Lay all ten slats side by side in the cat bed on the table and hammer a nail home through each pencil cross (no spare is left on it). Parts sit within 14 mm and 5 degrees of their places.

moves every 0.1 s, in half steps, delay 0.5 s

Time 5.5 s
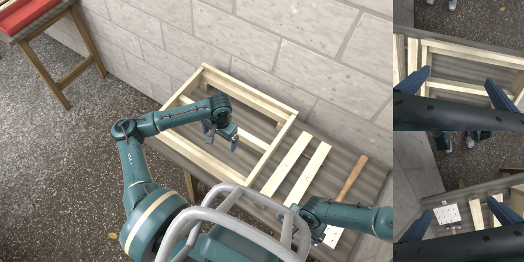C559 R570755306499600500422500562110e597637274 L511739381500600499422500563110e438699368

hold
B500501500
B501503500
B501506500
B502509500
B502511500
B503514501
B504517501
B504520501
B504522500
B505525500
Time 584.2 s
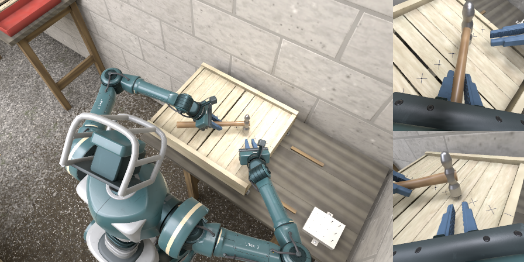C559 R543777401496548587600500505016e560737281 L515771418568574498497500400020e407727446

L500496500
L501496498500500496500
hold
hold
L534428502499500483500
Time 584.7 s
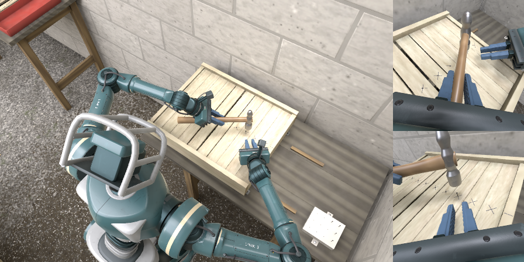C559 R543777402496548587600500505016e560737281 L516765418574567497496500400020e405727447

L555392503500500481500
L499536502501500526500e534480490
L426712502502500574500
L436660505499500551500
L494494499499500497500
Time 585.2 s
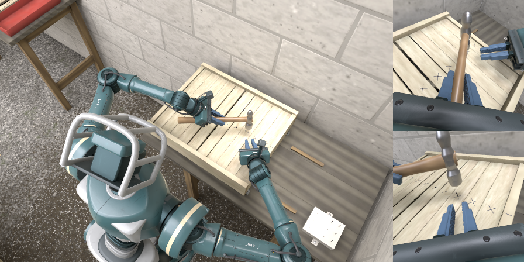C559 R543777402496548587600500505016e560737281 L517764418575566497496500400020e406726446

L518438497501500472500
L515460498500500469500
L512468500498500476500
L517448499499500478500
L539396498501502472500e502470497
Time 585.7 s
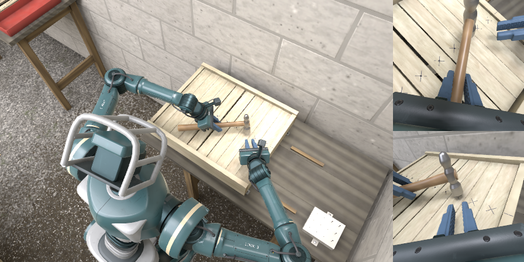C559 R543777402496548587600500505016e560737281 L513778419557582498496499400020e410726446

L545380499501502472500e513466494
L488536500501500522500e519494495
L423708503501498571500e524530498
L437660504499500551500
L493496500499500497500
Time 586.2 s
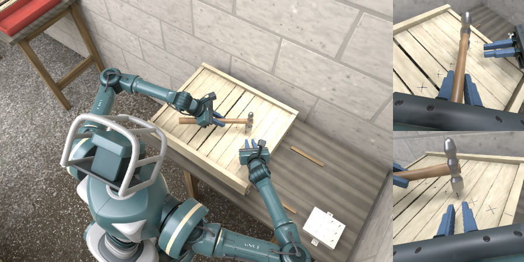C559 R543777402496548587600500505016e560737281 L518764419574567497497500400020e408725446

L516438496499500474500
L515456498500500469500
L512468500498502476500
L519446500499502478500
L539394498501500472500
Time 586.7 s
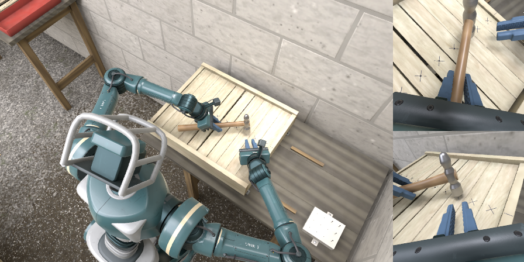C559 R543777402496548587600500505016e560737281 L513778419558581498496500400020e410726446

L548378499501498472500e516468493
L488538500501500522500e520486494
L423708503501500571500e528526496
L435662503499500551500
L493500500499500497500
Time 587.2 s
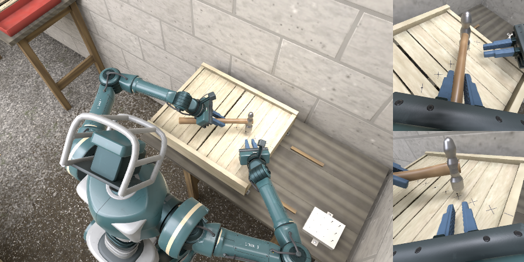C559 R543777402496548587600500505016e560737281 L518764419574567497496500400020e407726446

L516438496501500472500
L515458498499500471500
L512468500498502476500
L518446501499502478500
L539394498501500472500e505472496
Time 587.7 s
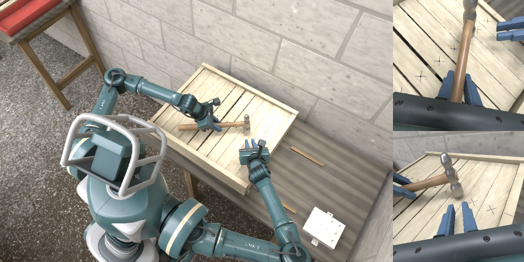C559 R543777402496548587600500505016e560737281 L513778419559581498497500400020e410726446

L550376498501500472500
L491534499501500522500
L422706504501498571500e524530498
L432666503500500547500e506530501
L488510500499500490500
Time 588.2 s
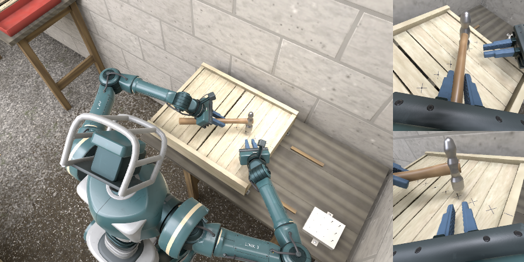C559 R543777402496548587600500505016e560737281 L518765419574567497496499400020e407725446

L518438497500500469500
L522442499501500472500
L510458499501502479500
L500464500499500483500
L496480500
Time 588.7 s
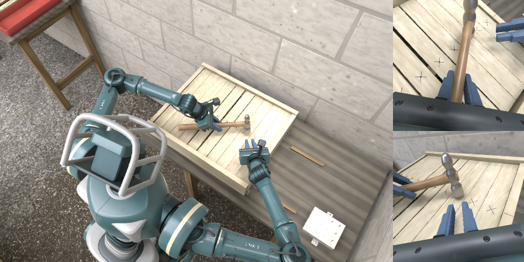C559 R543777402496548587600500505016e560737281 L514778419561579498496500400020e409727446

L497492501
hold
hold
L533422499500500484500
L553384497501500479500e530456490
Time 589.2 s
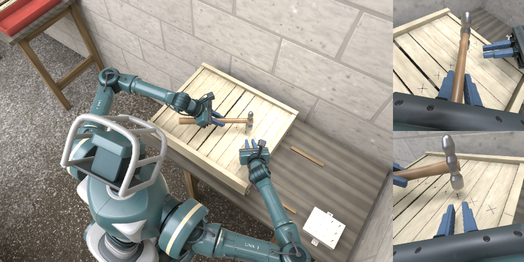C559 R543777402496548587600500505016e560737281 L516767419575566497497500400020e405727447

L498530496502500524500
L425712501502500574500
L436664505499500551500
L493498500499500497500
L516438496499502474500e483486501
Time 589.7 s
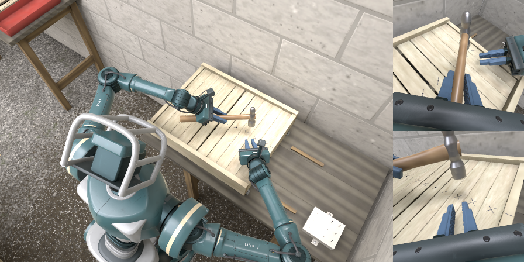C559 R543777402496548587600500505016e560737281 L522753419579561497497500400020e408723446

L514460497499502471500e476500504
L512468500498500476500
L519448500499500478500
L540392499499500471500
L548374499500500469500
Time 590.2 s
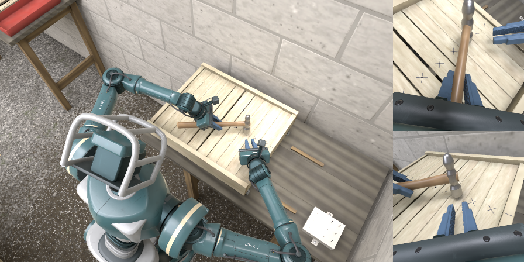C559 R543777401496548588600500505016e560737281 L515773419564577498497500400020e409726446

L488532500502500520500e520488494
L423708503503500572500e528522496
L437662504501500552500
L492502498499500497500
L516440496499500471500
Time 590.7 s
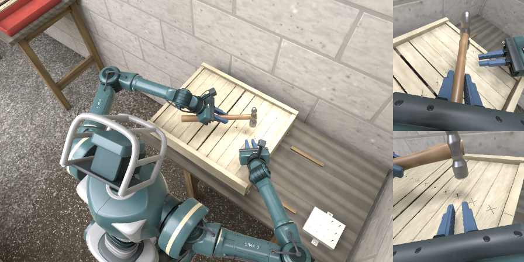C559 R543777402496548587600500505016e560737281 L522754418579561497497500400020e408723446

L515460498499500471500
L512468500498500476500
L519446500499500478500
L540390499499500471500e505472496
L548372499501502472500
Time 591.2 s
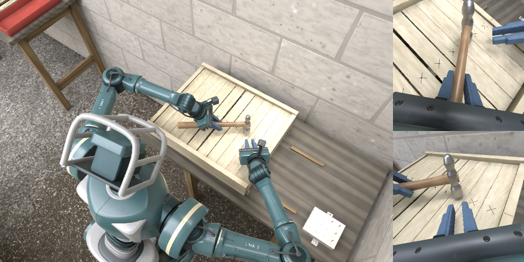C559 R543777401496548588600500505016e560737281 L515773418565576498497500400020e409726446

L490530501502500520500
L423708503501498571500e527530498
L437662504499500551500
L491504499499502497500
L515444498501500472500
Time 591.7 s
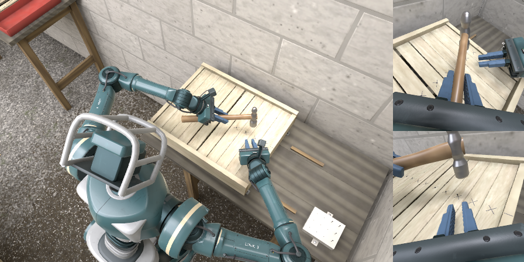C559 R543777402496548587600500505016e560737281 L523753418580560497496500400020e408722446

L514462497500500469500
L512468500500500477500
L518446501499500478500
L540388499499502471500e505472496
L548370499499500471500
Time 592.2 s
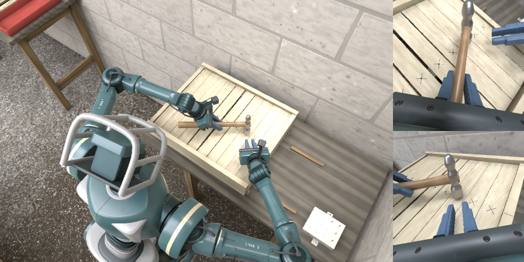C559 R543777401496548587600500505016e560737281 L515773419566575498497500400020e408726446

L491528499501500522500
L422708502501500571500e528526496
L430672504500500549500e506530501
L484512500501500491500
L515442498500500469500
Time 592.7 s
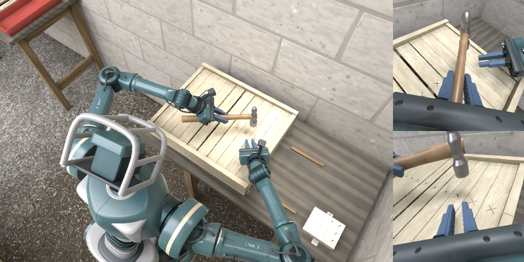C559 R543777402496548587600500505016e560737281 L523753418580559497496500400020e408722446

L520448498499500471500
L512460500498500480500
L500462500500500484500
L495476501
L497488501
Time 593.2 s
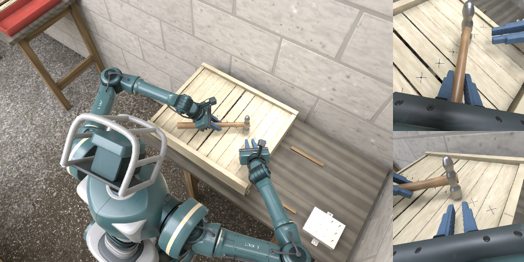C559 R543777401496548587600500505016e560737281 L514773419568573498497500400020e407727446

hold
hold
L536422498499500483500e518474494
L558380498499500478500
L503524499502500524500
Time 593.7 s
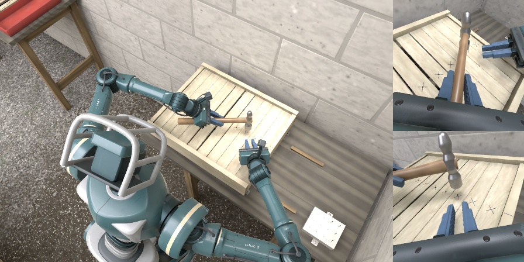C559 R543777402496548587600500505016e560737281 L515767419575566498497500400020e404727447

L425712504501500575500e535526496
L434666504501500552500e517524499
L487504499500500496500
L512444496501502472500
L512460500499502471500
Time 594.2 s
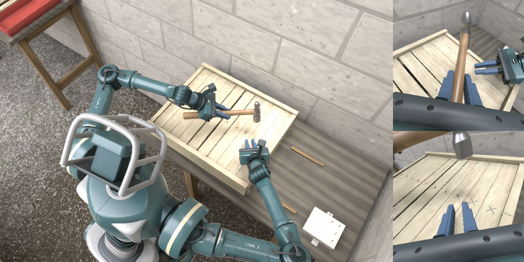C559 R543777401496548588600500505016e560737281 L521758418574567498497500400020e409722445

L512470500497500477500
L517446499499500478500
L540388496499500471500
L549370500501500472500e514460492
L493526500502500520500e523482493
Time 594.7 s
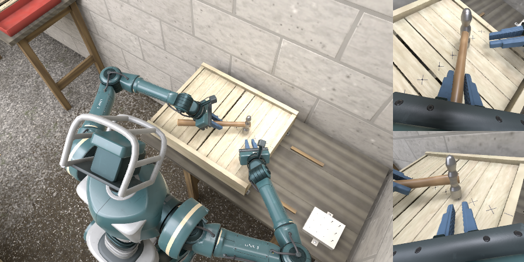C559 R543777402496548587600500505016e560737281 L514773419568573498496500400020e407726446

L423704503501500571500e527526498
L434666504499500551500
L490510501499500497500
L514446497501500472500
L514462497501502472500
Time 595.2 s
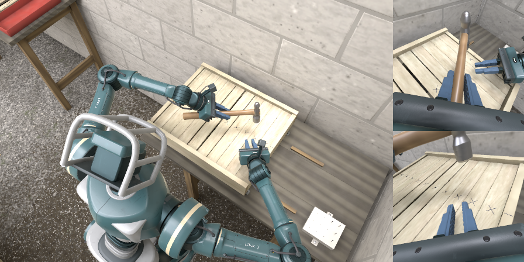C559 R543777401496548588600500505016e560737281 L520758418575566498497501400020e408721445

L512470500499502478500
L519446500499500478500
L540386499500500469500e502474497
L549368500499500471500e514460492
L493526500501500522500e523484493
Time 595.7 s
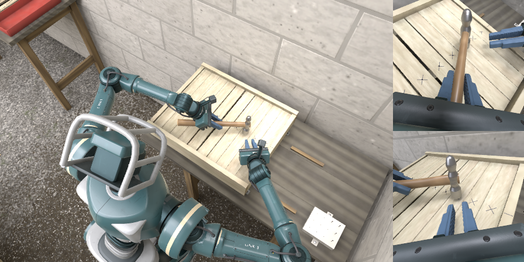C559 R543777402496548587600500505016e560737281 L514773419568573498497500400020e406726446

L425706501501500571500e530526497
L435664503499500551500e513530501
L490506501499500497500
L513448498501500472500
L513464498500500469500
